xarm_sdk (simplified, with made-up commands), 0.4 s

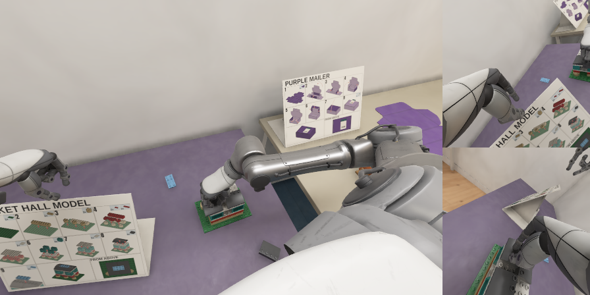R 399 -199 130, 0 0 -100, 25 97 0, 2, tips 17 38 134, 17 65 135, 7 48 80, -11 43 71. L 539 141 343, 0 -1 -100, -76 65 -1, 10, tips 15 -32 135, 16 -69 135, 7 -47 80, -11 -43 72. Base. Camera 120 -42 778, 55 -36 -75, -54 -84 0
right.set_servo_cartesian([398.8, -199.3, 130.2, -180.0, 0.1, 165.6])
right.set_gripper_position(16)
right.move_thumb(16.6, 38.3, 133.7)
right.move_index(17.0, 65.3, 135.2)
right.move_middle(6.5, 47.5, 80.3)
right.move_ring(-10.6, 43.4, 71.3)
left.set_servo_cartesian([538.6, 141.3, 342.8, -179.7, -0.2, -130.5])
left.set_gripper_position(78)
left.move_thumb(15.4, -31.8, 134.8)
left.move_index(16.4, -68.6, 135.1)
left.move_middle(7.0, -46.6, 79.8)
left.move_ring(-11.2, -43.4, 71.7)
base.move(0.0, 0.0, 0.0)

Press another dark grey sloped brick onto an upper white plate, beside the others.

right.set_servo_cartesian([399.7, -203.0, 128.5, -179.9, 0.0, 165.5])
right.set_gripper_position(60)
right.move_thumb(15.5, 34.1, 134.7)
right.move_index(16.6, 65.9, 135.1)
right.move_middle(6.5, 47.4, 80.6)
right.move_ring(-10.6, 43.4, 71.4)
left.set_servo_cartesian([538.8, 141.2, 342.5, -179.7, -0.2, -130.5])
left.set_gripper_position(81)
left.move_thumb(15.7, -32.0, 134.8)
left.move_index(16.1, -68.9, 135.9)
left.move_middle(6.9, -46.6, 79.4)
left.move_ring(-11.2, -43.4, 71.8)
